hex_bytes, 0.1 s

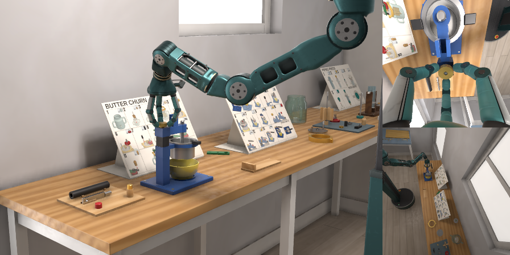R -97 335 1642, 0 100 -1, 26 -1 -97, 33, tips 0 -25 152, 21 12 152, -21 12 152. Base. Camera 567, 0 21 98, 100 0 0

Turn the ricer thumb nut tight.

7F87FF7FF8127EC5A1BF48007F180081280A8007EE80A800800800800
